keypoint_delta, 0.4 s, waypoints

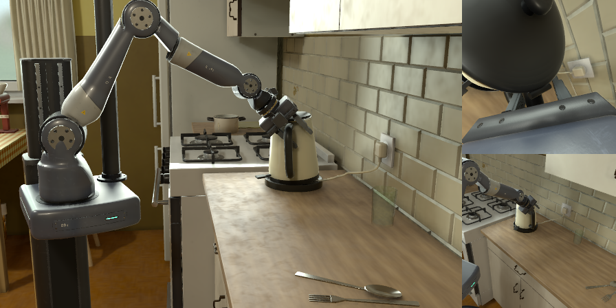R 206 277 1453, 73 67 13, 69 -72 -13, 50. Camera 446, 0 22 98, 100 0 0

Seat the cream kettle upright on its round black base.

R464471483491505503500501500
